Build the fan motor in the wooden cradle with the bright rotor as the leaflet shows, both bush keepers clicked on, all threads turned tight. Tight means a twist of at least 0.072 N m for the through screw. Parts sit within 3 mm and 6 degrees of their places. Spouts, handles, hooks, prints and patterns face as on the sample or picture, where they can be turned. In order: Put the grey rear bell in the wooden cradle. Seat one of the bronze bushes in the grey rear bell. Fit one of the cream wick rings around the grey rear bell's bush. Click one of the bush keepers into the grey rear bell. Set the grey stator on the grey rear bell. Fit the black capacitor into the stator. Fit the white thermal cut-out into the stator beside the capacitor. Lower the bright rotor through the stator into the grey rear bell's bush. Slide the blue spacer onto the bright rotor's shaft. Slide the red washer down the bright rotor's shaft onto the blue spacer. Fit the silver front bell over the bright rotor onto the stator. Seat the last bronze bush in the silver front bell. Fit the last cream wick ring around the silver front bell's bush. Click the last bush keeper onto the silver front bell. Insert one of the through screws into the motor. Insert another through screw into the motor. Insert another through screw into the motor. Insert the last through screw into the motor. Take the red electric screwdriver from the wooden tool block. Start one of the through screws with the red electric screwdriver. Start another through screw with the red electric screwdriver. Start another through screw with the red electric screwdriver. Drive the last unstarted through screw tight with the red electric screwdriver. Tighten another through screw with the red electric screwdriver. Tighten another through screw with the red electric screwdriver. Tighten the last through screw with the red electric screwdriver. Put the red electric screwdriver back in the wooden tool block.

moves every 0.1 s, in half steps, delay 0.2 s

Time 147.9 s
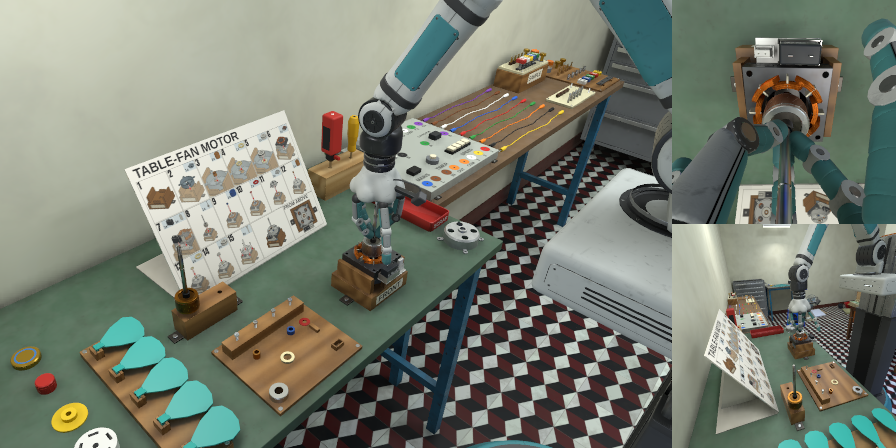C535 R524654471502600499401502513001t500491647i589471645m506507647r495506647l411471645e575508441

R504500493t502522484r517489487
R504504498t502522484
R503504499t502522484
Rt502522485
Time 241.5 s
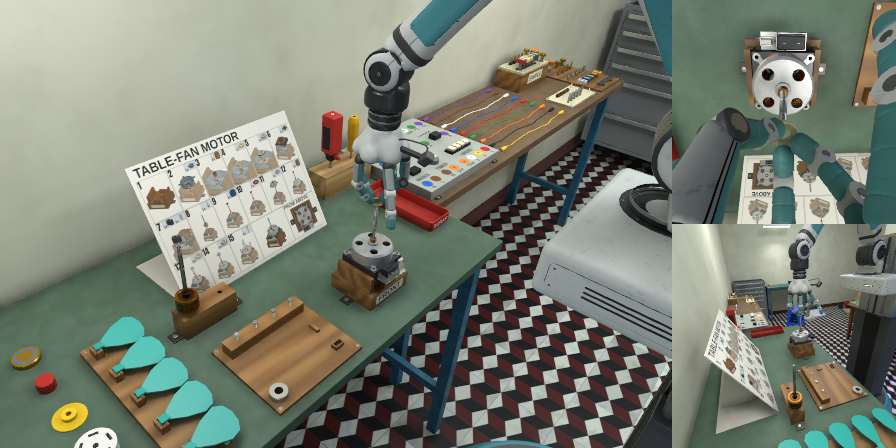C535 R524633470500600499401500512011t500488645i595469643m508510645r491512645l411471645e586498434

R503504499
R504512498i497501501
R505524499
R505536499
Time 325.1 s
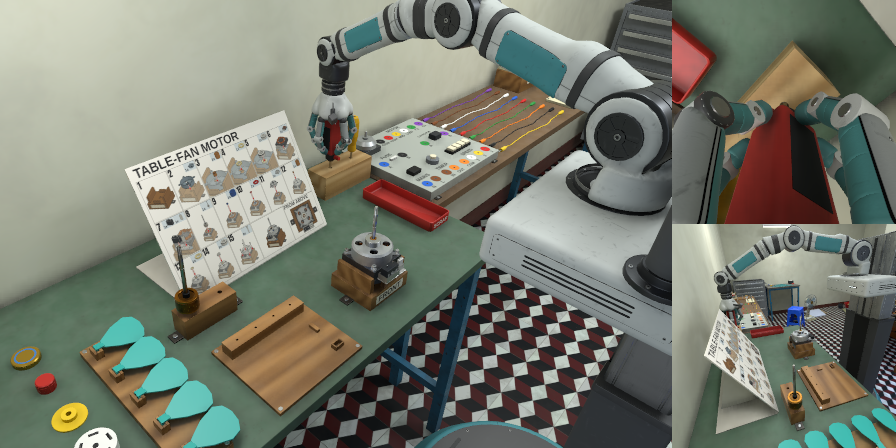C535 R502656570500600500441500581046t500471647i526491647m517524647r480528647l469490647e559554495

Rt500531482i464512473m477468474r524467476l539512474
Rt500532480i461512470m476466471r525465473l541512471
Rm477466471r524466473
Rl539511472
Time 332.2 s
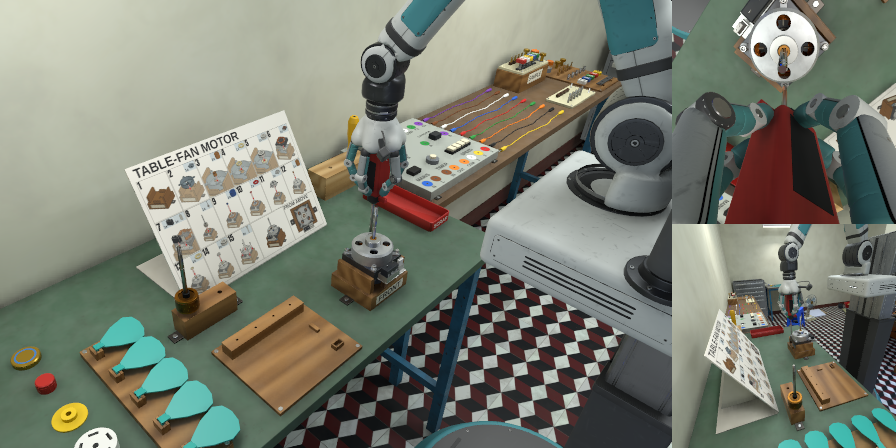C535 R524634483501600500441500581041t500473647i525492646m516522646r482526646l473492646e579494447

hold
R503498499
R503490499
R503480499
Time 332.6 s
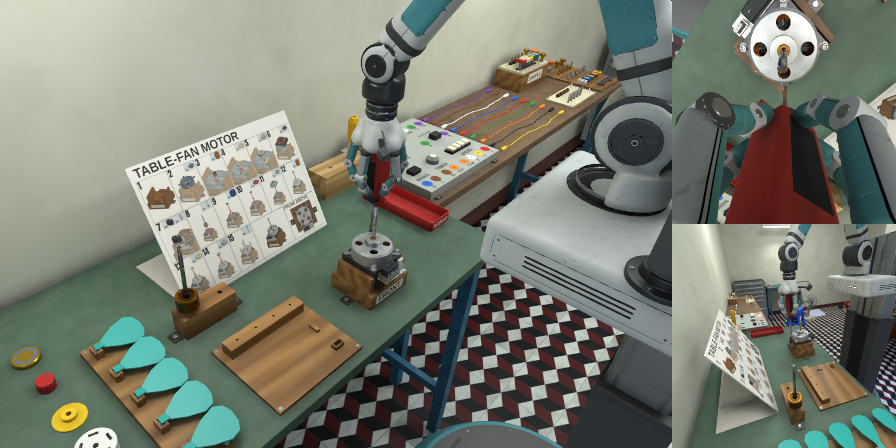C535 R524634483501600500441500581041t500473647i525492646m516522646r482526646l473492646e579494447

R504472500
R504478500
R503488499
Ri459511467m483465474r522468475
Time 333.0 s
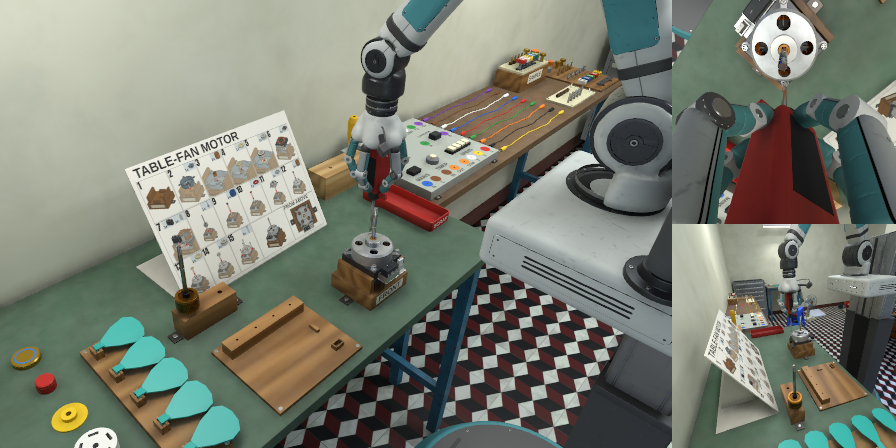C535 R524631483501600500441500581041t500473647i525492646m515522646r482526646l473491646e581493446

hold
R504494500
R509482496
R515470490i460511468
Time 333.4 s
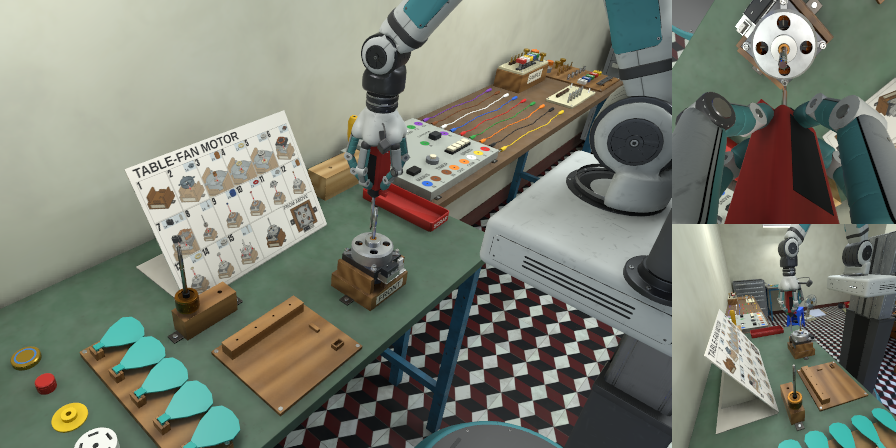C535 R524630483501600500441500581041t500473647i525492646m516522646r482526646l473491646e582492445

R531468474
R551476458
R559486451
R554494455
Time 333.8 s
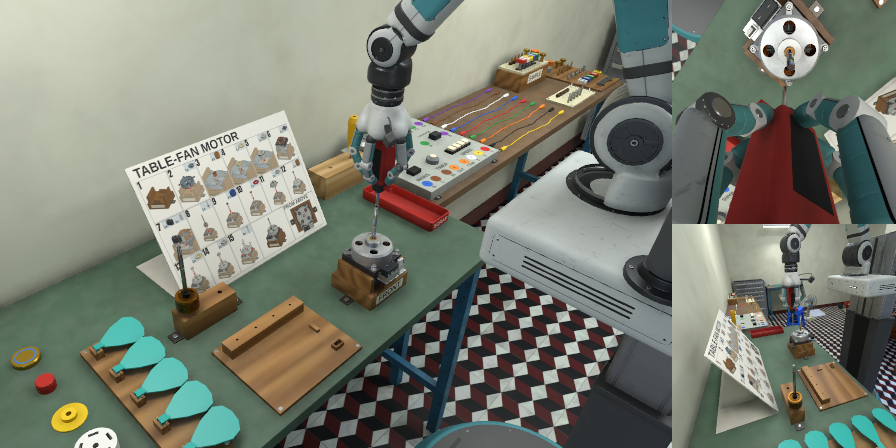C535 R527625480501600500441500581041t500473647i525492646m516522646r482526646l473491646e587490442

R536506470
R520516486
R509512496
R503502499
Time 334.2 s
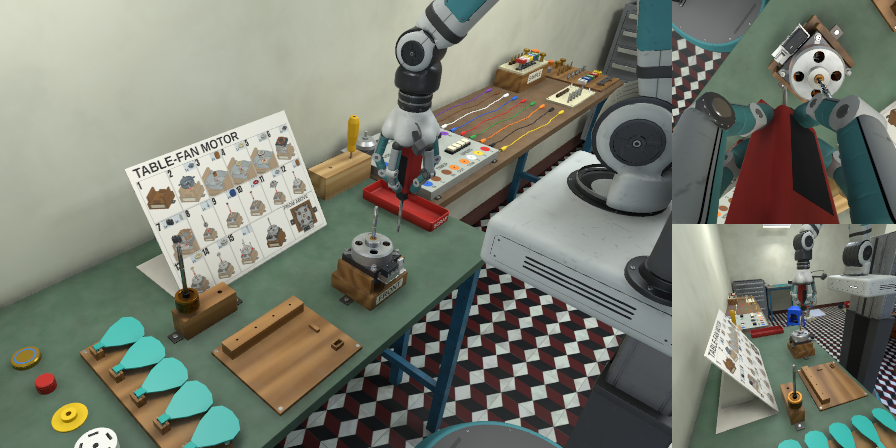C535 R537625471501600501441500581041t500473647i525492646m516522646r482526646l473491646e596487436

hold
hold
R501512498i459511467
R500524496499500502500
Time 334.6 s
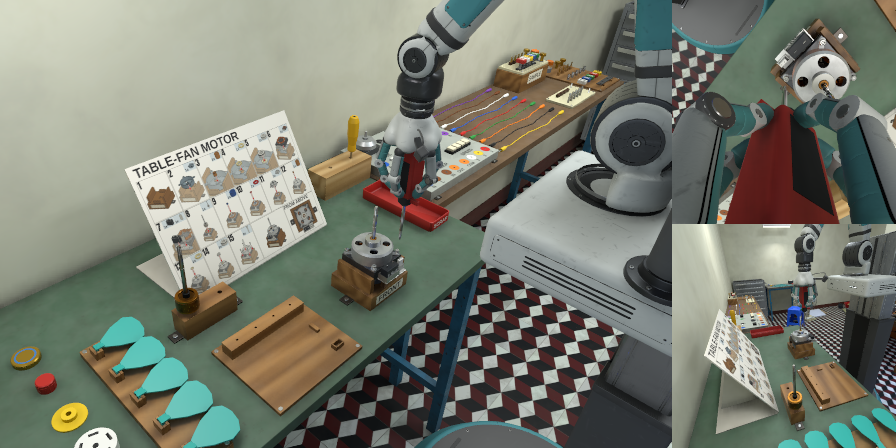C535 R538627471501600500441500581041t500473647i525492646m516522646r482526646l473491646e595487436

R500522496
R501512498
R502508501
R502506504
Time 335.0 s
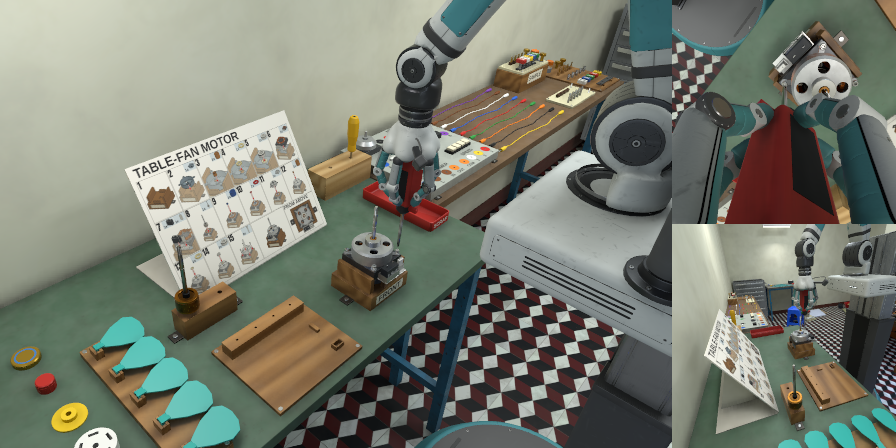C535 R537631470501600500441500581041t500473647i525492646m516522646r482526646l473491646e592488438

hold
Rm483466475l539506474
hold
hold
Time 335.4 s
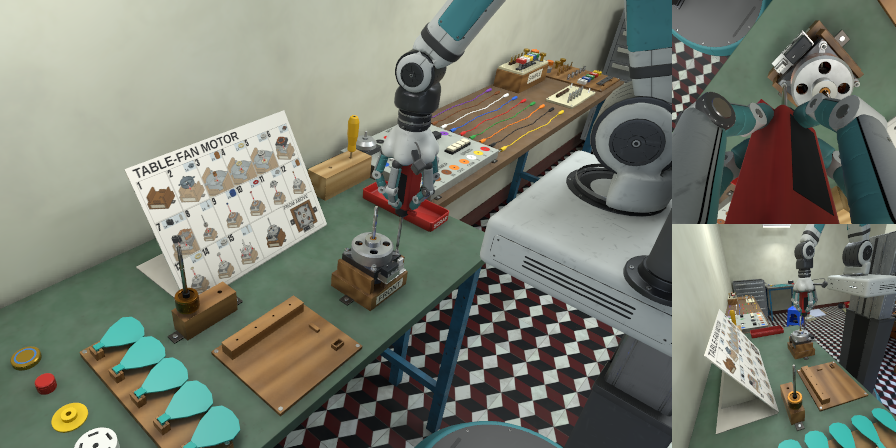C535 R537633470500600500441500581041t500473647i525492646m516522646r482526646l473491646e590489439

R503498499
R504502498
hold
R503500499
R503502499
hold
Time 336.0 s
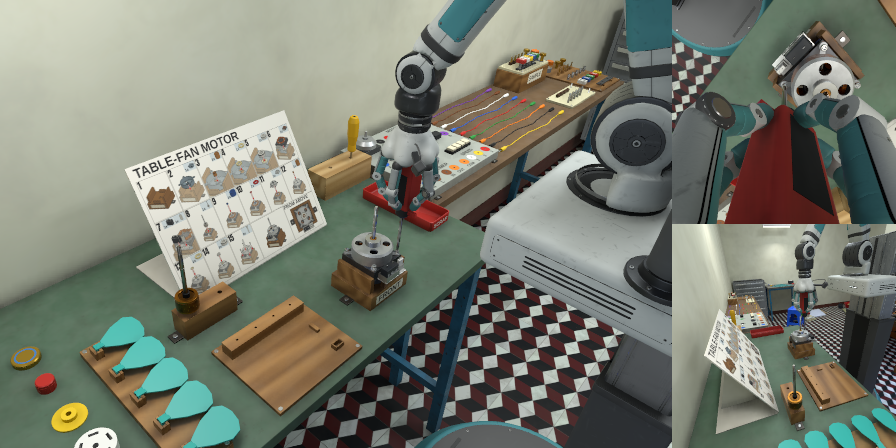C535 R537633470500600500441500581041t500473647i525492646m516522646r482526646l473491646e590489439

hold
hold
R503502499
hold
R503502499
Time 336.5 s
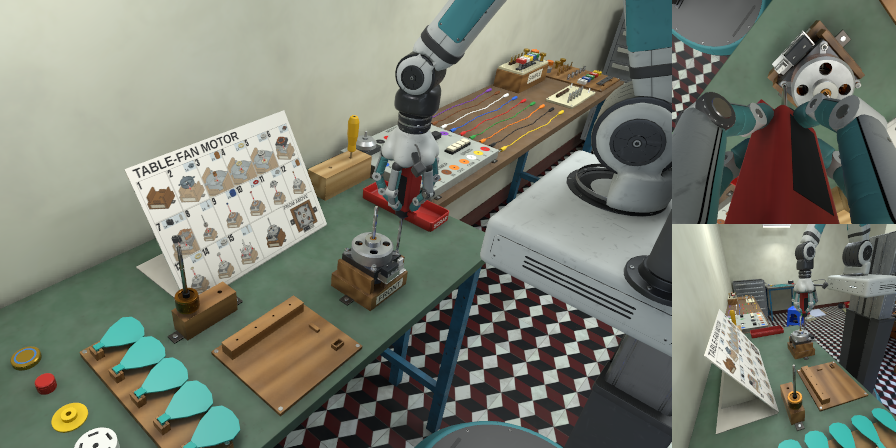C535 R537634470500600501441500581041t500473647i524492646m516522646r482526646l472491646e589489439

hold
hold
hold
R503504499
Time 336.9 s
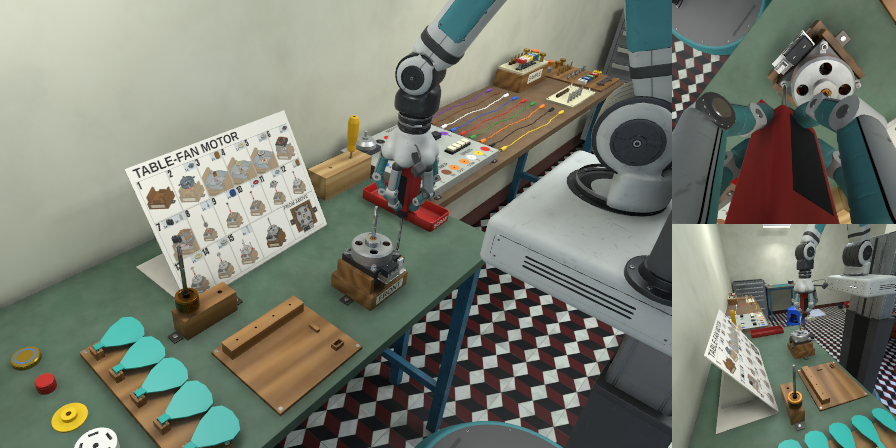C535 R537634470500600501441500581041t500473647i524492646m516522646r482526646l472491646e589489439

hold
hold
Ri459510466m484465475r522469476
hold
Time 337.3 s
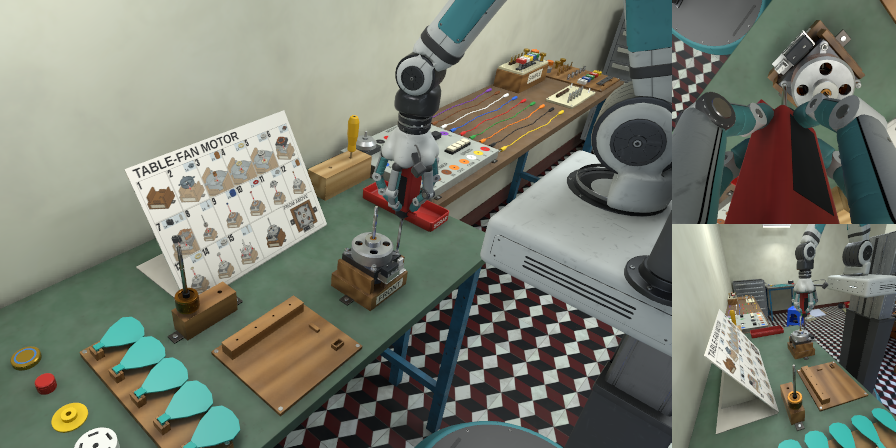C535 R537634470500600501441500581041t500473647i524492646m516522646r482526646l472491646e589489439

hold
R503504499
hold
R503498499
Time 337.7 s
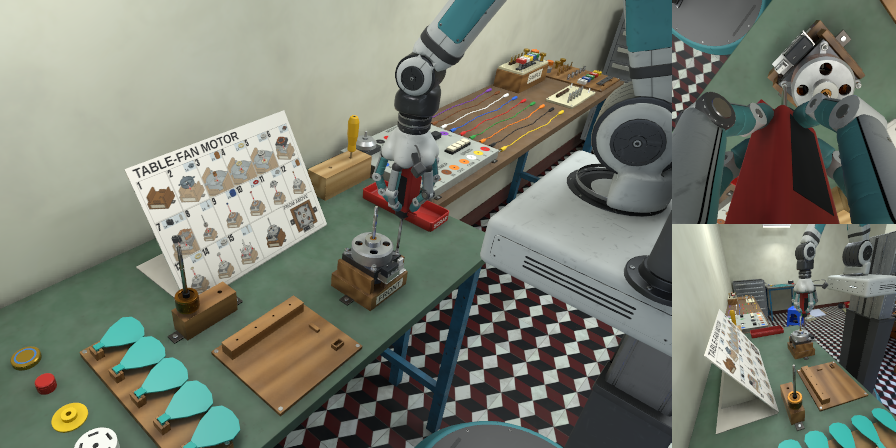C535 R537634470501600501441500581041t500473647i524492646m516522646r482526646l472491646e589489439

R503490499
R503478499
R502470501
R503478502
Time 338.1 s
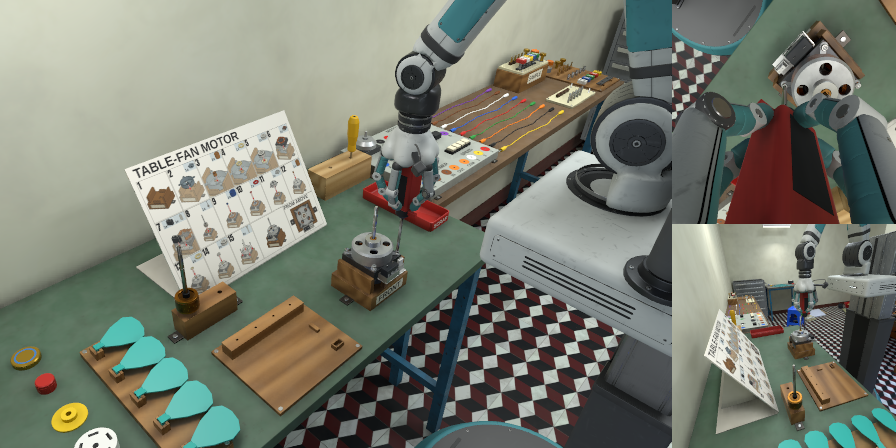C535 R537633470501600500441500581041t500473647i525492646m516522646r482526646l473491646e590489439

hold
hold
hold
hold
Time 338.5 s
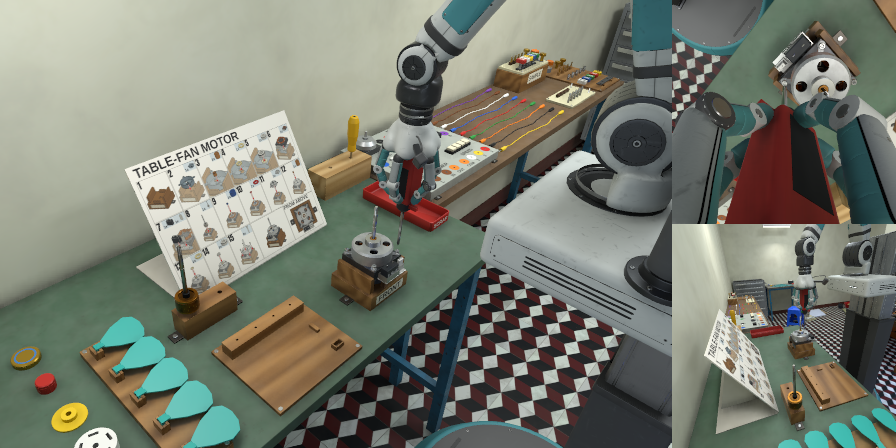C535 R538630470500600500441500581041t500473647i525492646m516522646r482526646l473491646e593488438

R503478499
R499462497
R482464480
R465478461
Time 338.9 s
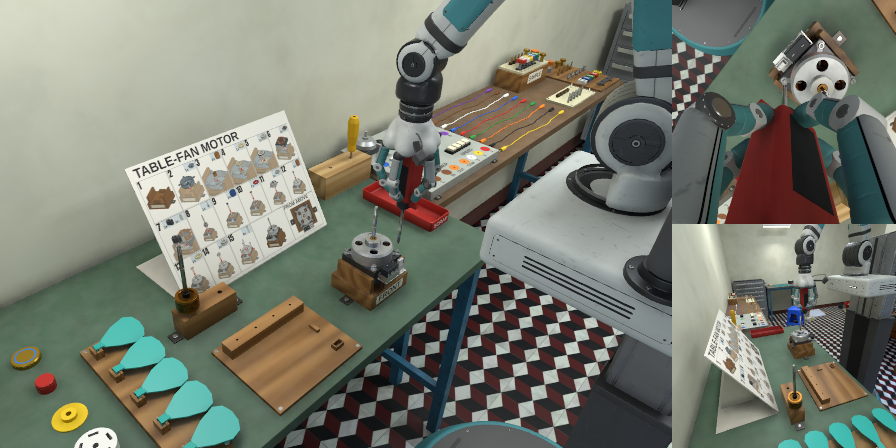C535 R537627470500600500441500581041t500473647i525492646m516522646r482526646l473491646e594488437

R454496452i460510467m485466476r521469476l539505474
R455510450
R465514461
R476508474
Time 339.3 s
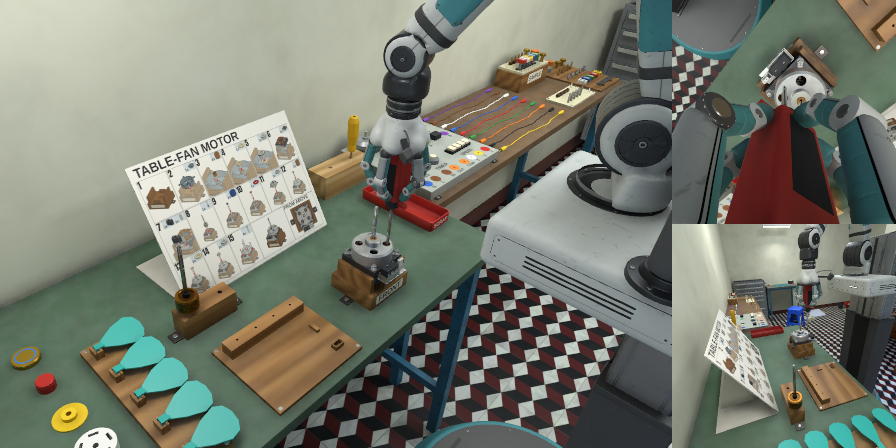C535 R529624462501600500441500581041t500473647i525492646m516522646r482526646l473491646e594487434

R491502488
R498498496
hold
hold
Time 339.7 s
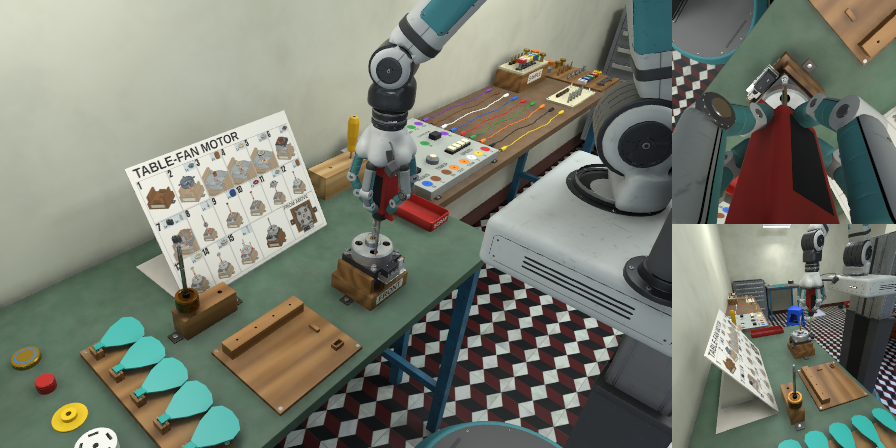C535 R525627457501600500441500581041t500473647i525492646m516522646r482526646l473491646e589488434

R503510502
R502524501
R502522501
R502512501
R503508502
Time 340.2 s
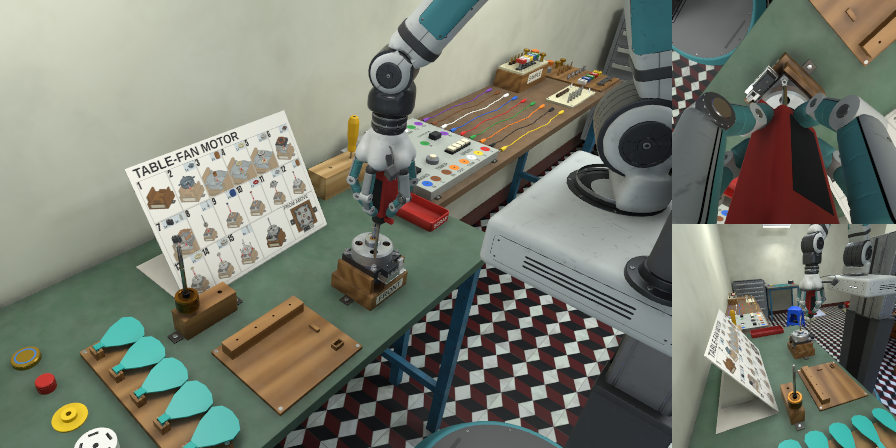C535 R524630457500600500441500581041t500473647i525492646m516522646r482526646l473491646e586489435

R504506500
hold
hold
hold
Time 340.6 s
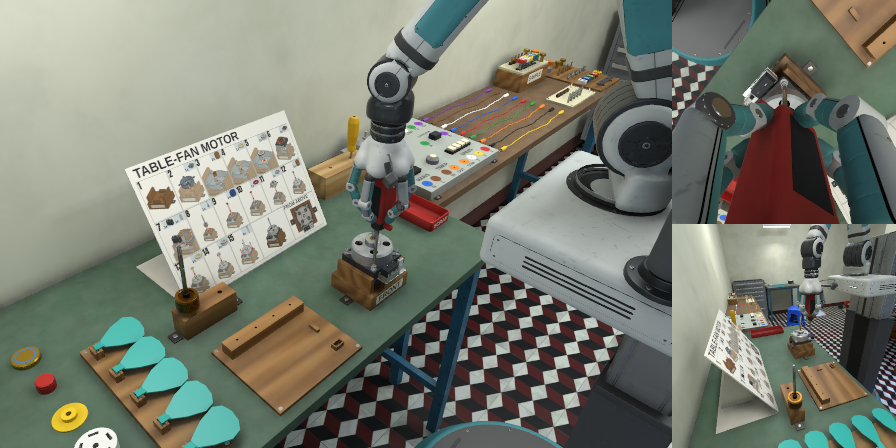C535 R524632457500600500441500581041t500473647i525492646m516522646r482526646l473491646e584490436

R503498499
R503500499
R504502498
hold
R503500499
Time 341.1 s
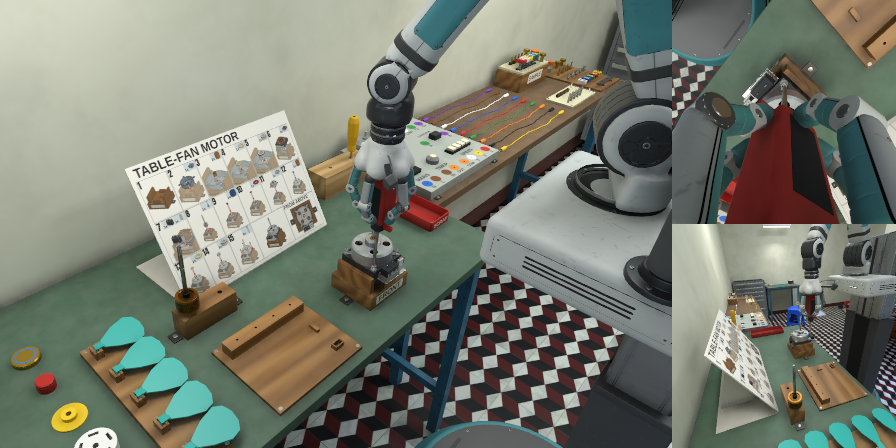C535 R524633457500600500441500581041t500473647i525492646m516522646r482526646l473491646e584490436

hold
R503502499
hold
Ri459510466r520469476l540504474
hold
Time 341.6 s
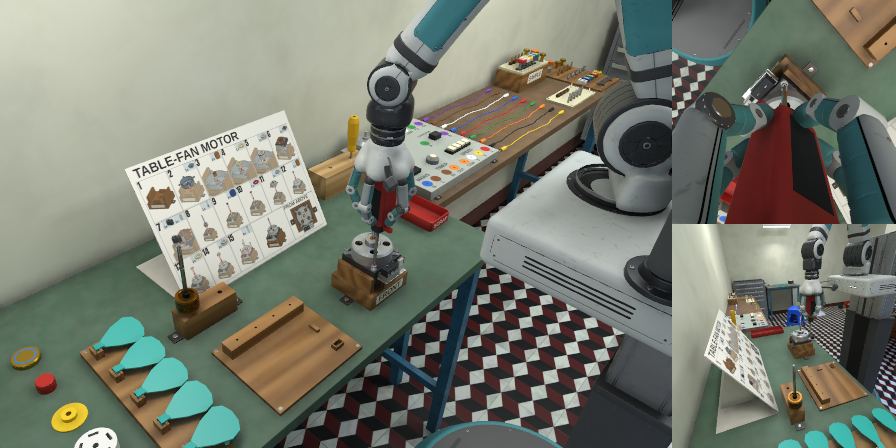C535 R524634457501600500441500581041t500473647i524492646m516522646r482526646l472491646e583490436

hold
hold
hold
R502502501
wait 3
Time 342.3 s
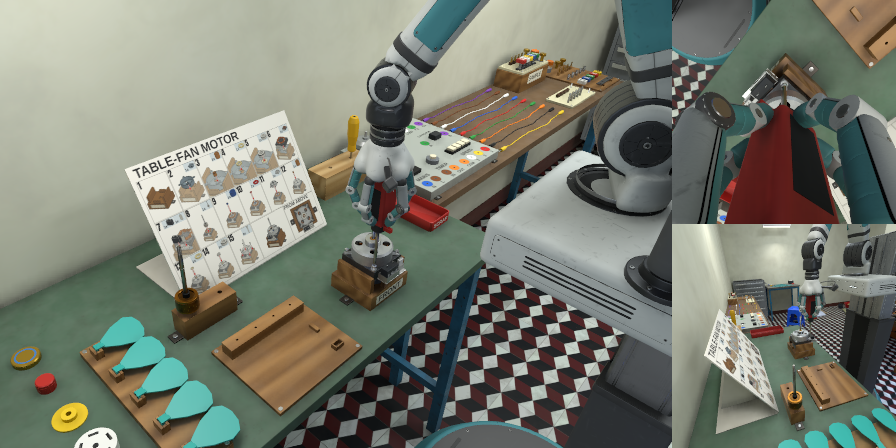C535 R524634457501600501441500581041t500473647i524492646m516522646r481525646l473491646e583490436

R504502500
hold
hold
R503502499
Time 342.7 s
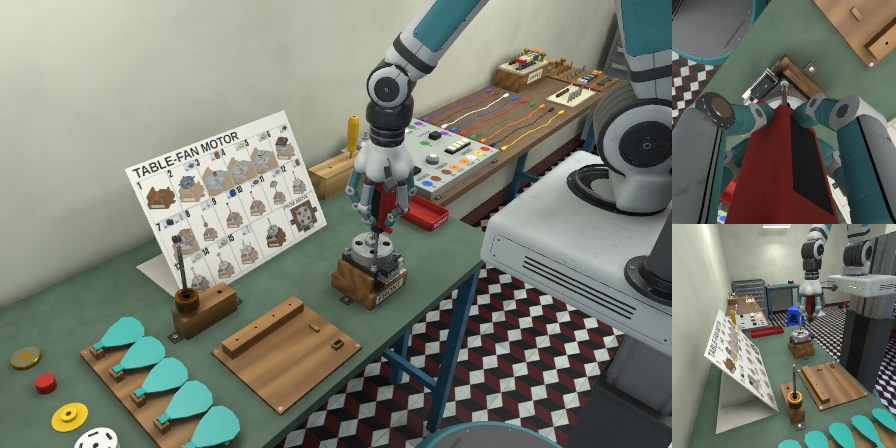C535 R524634457501600501441500581041t500473647i524492646m516522646r482525646l473491646e583490436

hold
hold
hold
hold
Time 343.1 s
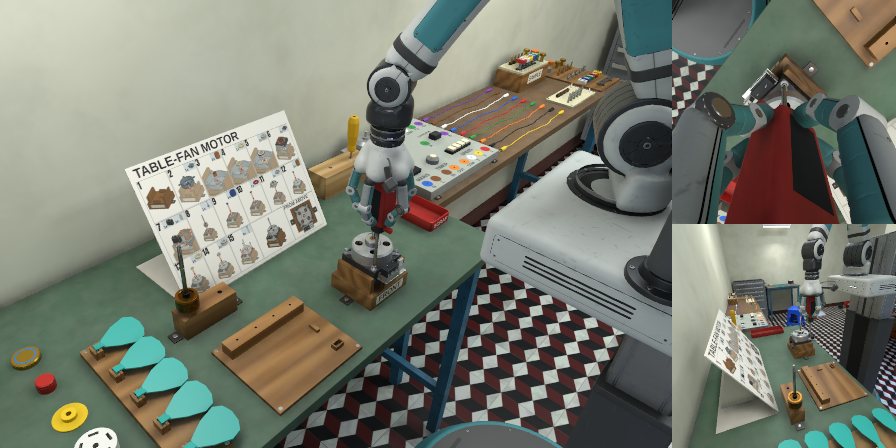C535 R524634457501600501441500581041t500473647i524492646m516522646r481525646l473491646e583490436

R503496499
R503488499
R502476501
R503470499
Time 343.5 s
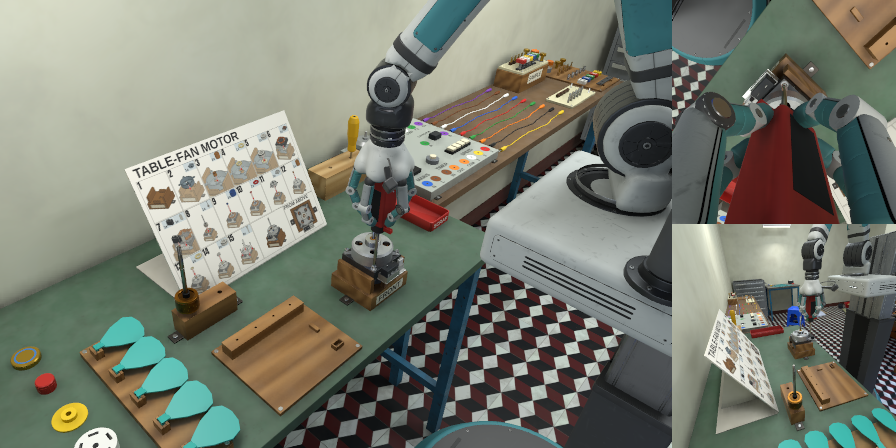C535 R524634456501600501441500581041t500473647i524492646m516522646r481525646l473491646e583490436

R504478500m486466477r521470477l539505475
R504490500498500499500
hold
hold
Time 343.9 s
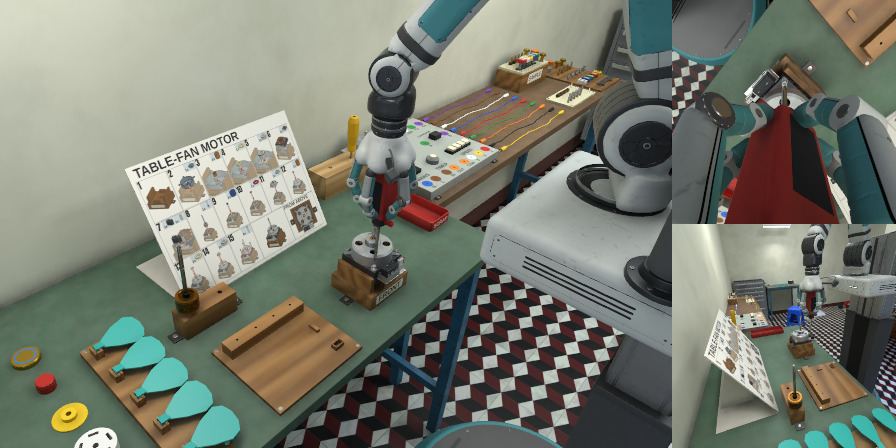C535 R525630456500600500441500581041t500473647i525492646m516522646r482525646l473491646e586489435

hold
hold
R499482506
R490468513
R473468530
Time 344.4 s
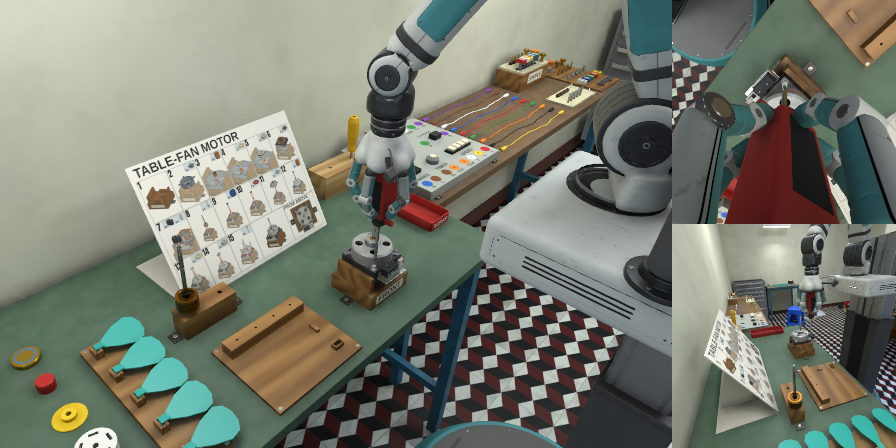C535 R524630456501600500441501581041t500473647i525492646m516522646r482525646l473491646e586489435

R457478544
R448488553
R450494549
R468506534
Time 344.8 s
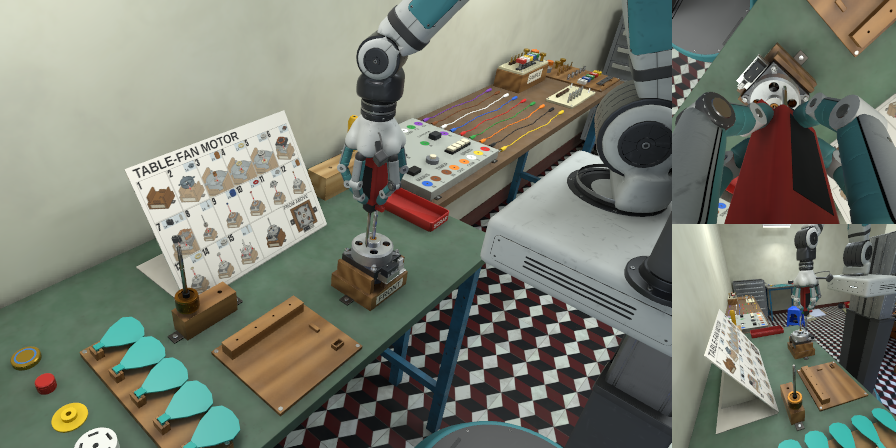C535 R519624462501600499441501581041t500473647i525492646m516522646r482525646l473491646e585490437

R485514517
R497510505
hold
hold
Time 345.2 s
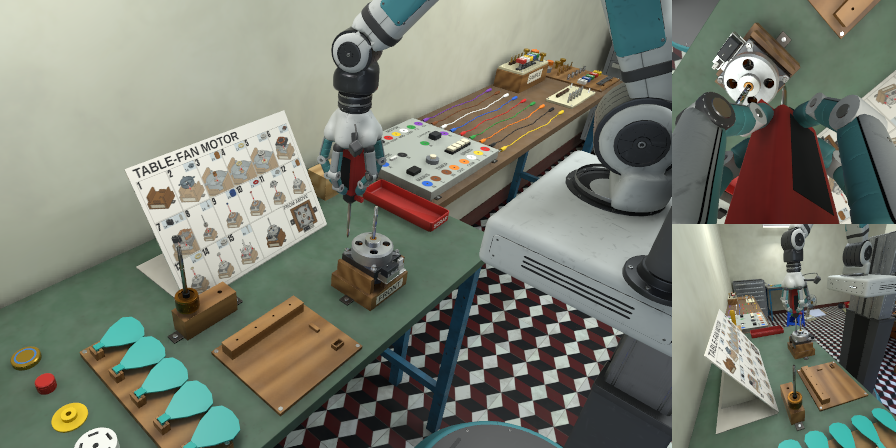C535 R510626470501600499441501581041t500473647i525492646m516522646r482526646l473491646e578493441

hold
R505512499
R508524495
R506524494
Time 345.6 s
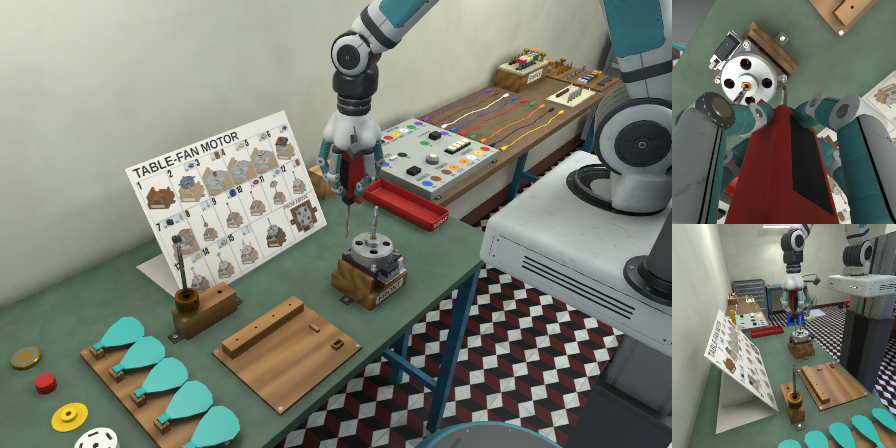C535 R510626470501600500441501581041t500473647i525492646m516522646r482526646l473491646e577493441

R504512498502500501500
R503508502
R502506504
Rr520470478l539504475
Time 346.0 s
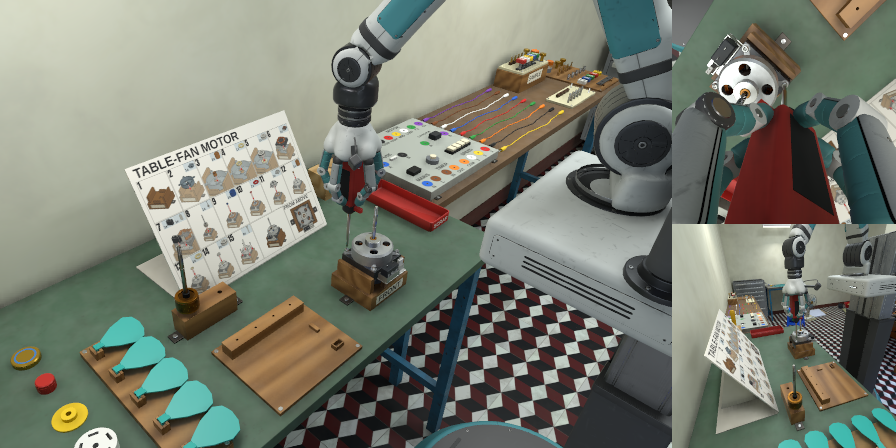C535 R511631469501600500441501581041t500473647i525492646m516522646r482526646l473491646e575495442

hold
hold
R504496500
R504500500
R503502499
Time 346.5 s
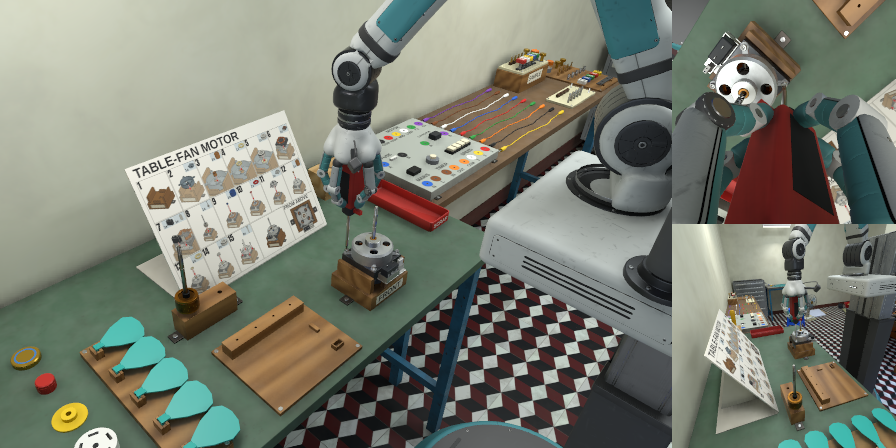C535 R511633470501600500441500581041t500473647i525492646m516522646r482525646l473491646e574495443

hold
R503500499
hold
R503502499
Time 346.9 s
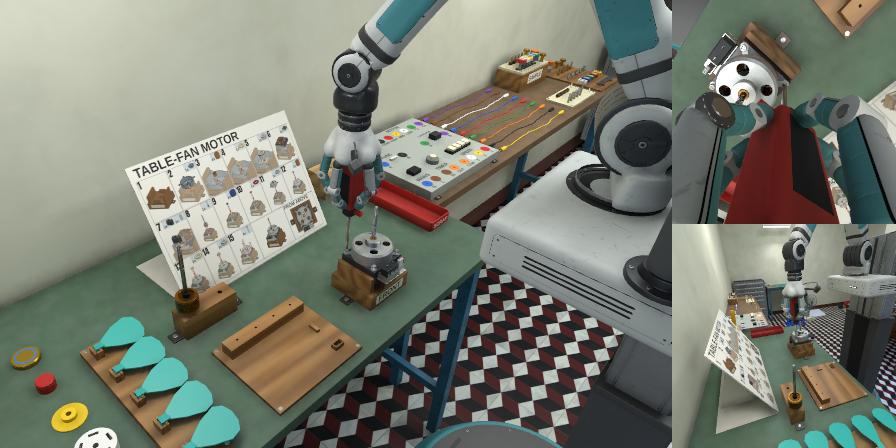C535 R511634470501600500441500581041t500473647i525492646m516522646r482525646l473491646e574495443

hold
hold
R504504500
hold
R503506502
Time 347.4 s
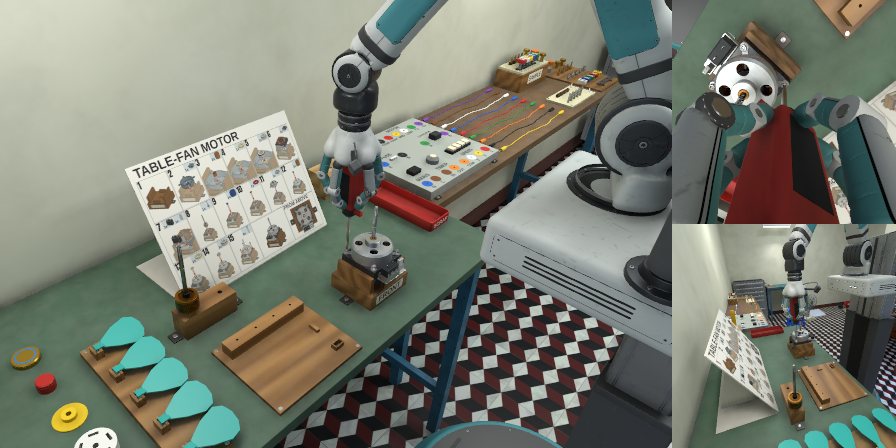C535 R511634470501600500441500581041t500473647i525492646m516522646r482525646l473491646e573495443

hold
hold
R504506500
hold
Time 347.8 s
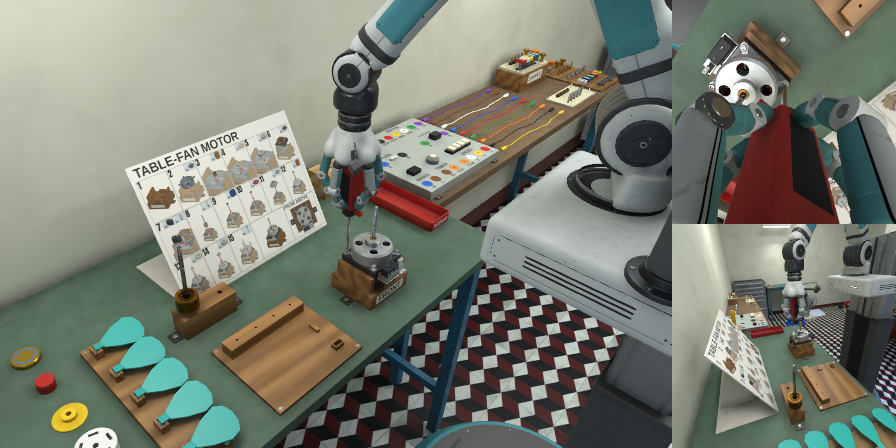C535 R511634470501600500441500581041t500473647i525492646m516522646r482525646l473491646e573495443

hold
R504508500
hold
hold
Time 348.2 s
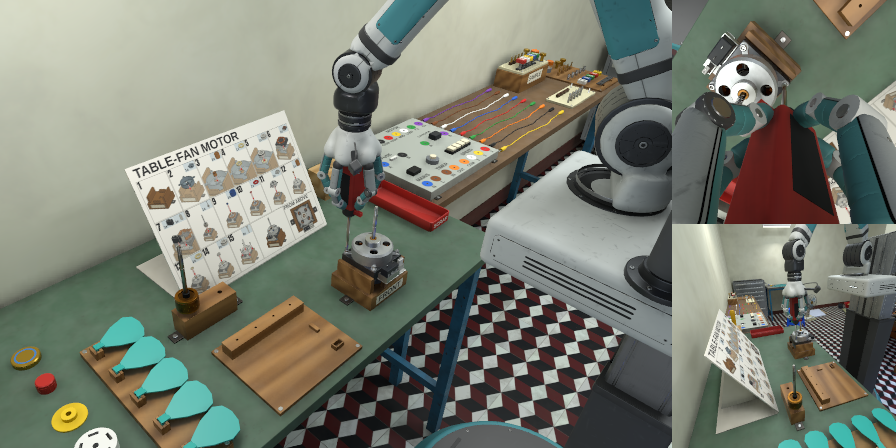C535 R511634470501600500441500581041t500473647i525492646m516522646r482525646l473491646e573495443

R503506499
hold
hold
R504506500
